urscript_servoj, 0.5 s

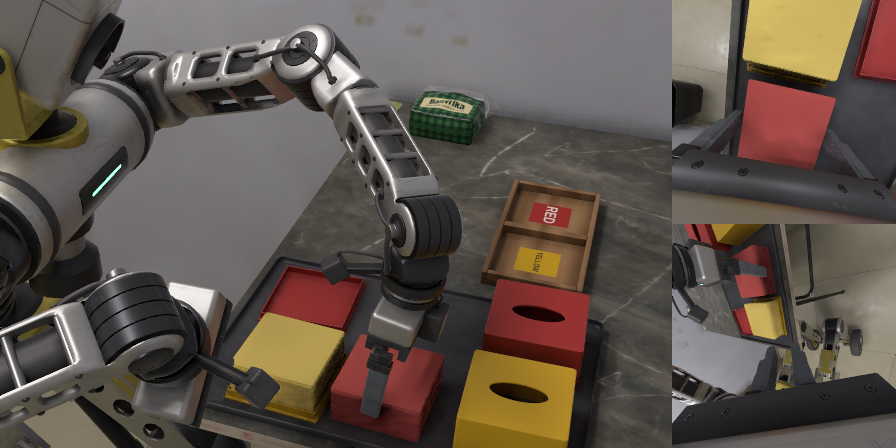R joints 146 82 -126 119 -45 78 39, 333 -234 171, 2 62 -79, -3 -79 -62, 20. L joints 111 -8 -121 58 -46 81 46, 469 -53 50, -15 2 -99, 13 99 0, 110. Torso joints 229. Base. Camera 594 -834 756, -20 82 -54, 97 24 1
servoj([2.5432, 1.4258, -2.2071, 2.0807, -0.7843, 1.3669, 0.6865]) # right
rq_move(209) # right
servoj([1.9446, -0.1398, -2.1191, 1.0199, -0.8092, 1.4108, 0.8067]) # left
rq_move(1) # left
set_torso([0.229])
set_base([0.000, 0.000, 0.0000])

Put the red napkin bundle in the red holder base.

servoj([1.9246, -0.1406, -2.1283, 1.0275, -0.8207, 1.3865, 0.8112]) # left
